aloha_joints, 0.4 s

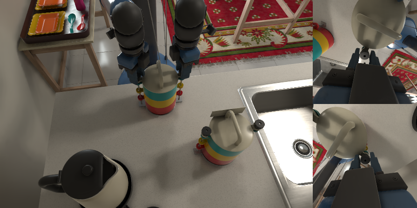R joints -13 50 58 0 -108 -39, 678 -75 187, 0 0 -100, 79 -62 0, 32. L joints -13 49 58 0 -108 -65, 679 80 188, 0 0 -100, -98 -21 0, 32. Torso joints 802. Base. Camera 1115 -52 724, -51 4 -86, 13 99 -3
[-0.224, 0.864, 1.020, -0.003, -1.880, -1.134, 0.34, -0.230, 0.868, 1.009, 0.001, -1.877, -0.675, 0.34, 0.802, 0.000, 0.000, 0.000]

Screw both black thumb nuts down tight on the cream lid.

[-0.222, 0.866, 1.016, 0.001, -1.881, -0.212, 0.34, -0.229, 0.870, 1.005, 0.000, -1.877, -1.607, 0.34, 0.802, 0.000, 0.000, 0.000]
